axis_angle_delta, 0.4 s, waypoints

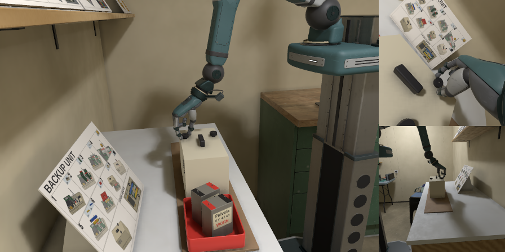R 583 17 185, 1 -2 -100, 100 4 1, 11, tips 3 29 124, 28 65 126, 7 44 67. Camera 785 1007 587, -20 -92 -35, -97 23 -5

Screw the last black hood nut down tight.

position: 0.0 0.0 0.0; rotation: 0.68 0.61 -0.40 0.3; gripper: 0.0; thumb: 0.9 1.6 -0.2; index: -0.4 -1.8 -0.4; middle: 0.0 0.0 0.2
